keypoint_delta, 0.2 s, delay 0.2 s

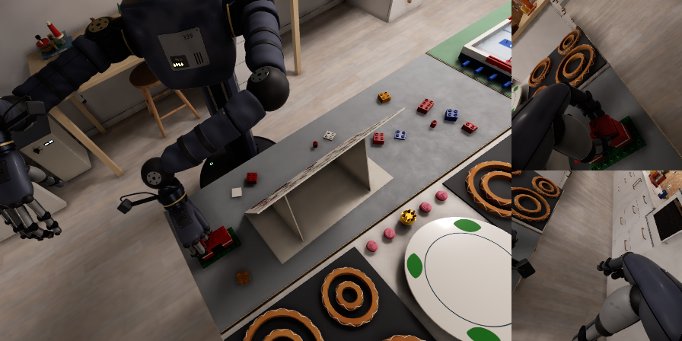R -504 462 263, 0 100 0, 29 0 -96, 96, tips 15 -12 123, 21 106 124, 4 106 125, -13 107 122, -28 104 102. L -278 699 250, 0 100 -1, -47 1 88, 26, tips 15 -25 124, 23 -67 125, 6 -66 125, -10 -43 56, -22 -41 51. Base. Camera 796, -15 83 54, 98 17 0

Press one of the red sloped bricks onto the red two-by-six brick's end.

R500500500 L499506500511501489495501516t503464486i498518494m499519491r500500500l501501501 B500500500
